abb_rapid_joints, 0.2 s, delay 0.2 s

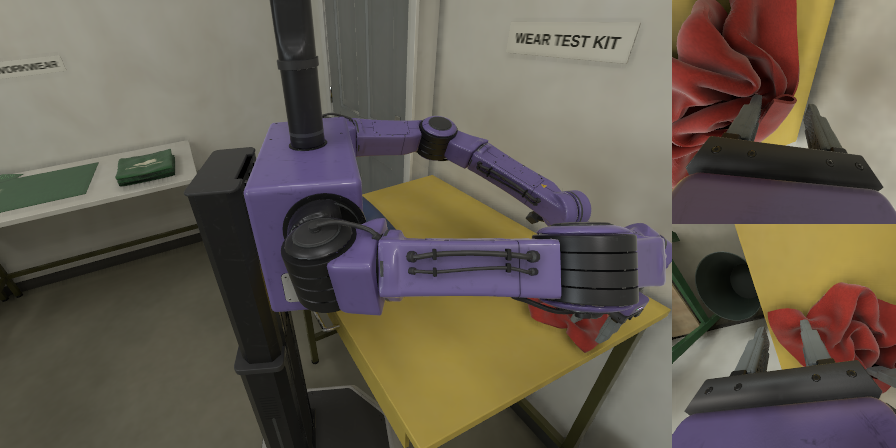R joints 98 19 55 67 -43 -74 39, 597 -126 896, -3 8 -100, -34 94 8, 45. L joints 87 8 71 60 -93 -77 14, 680 64 911, 48 19 -86, 82 27 51, 60. Torso joints 802. Base. Camera 89 -605 1502, 0 85 -53, 100 -4 -8
T_ROB_R: MoveAbsJ [98.2,19.1,54.7,66.8,-42.7,-73.6,38.5], vmax, fine, tool0;
T_ROB_R: g_MoveTo 45.1;
T_ROB_L: MoveAbsJ [87.0,7.8,71.0,60.1,-93.4,-77.4,14.1], vmax, fine, tool0;
T_ROB_L: g_MoveTo 60.3;
Set_torso [801.7];
Set_base [0.0,0.0,0.0];

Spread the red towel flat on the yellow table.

T_ROB_L: MoveAbsJ [83.8,2.7,77.6,42.7,-78.0,-81.6,-3.2], vmax, fine, tool0;
